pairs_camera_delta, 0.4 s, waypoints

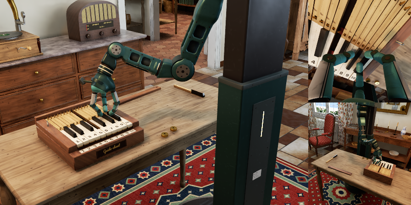R -193 35 1360, 3 92 40, 75 -28 60, 29, tips 0 -23 152, 20 11 152, -19 11 152. Base. Camera 680, -3 -92 -40

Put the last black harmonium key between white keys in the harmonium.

position x=+0 y=-10 z=-3 grip=+1 thumb thumb_x=+0 thumb_y=-1 thumb_z=+0 index index_x=+0 index_y=+0 index_z=+0 middle middle_x=+1 middle_y=+0 middle_z=+0 | base forward=+0 left=+0 turn_left=+0.0
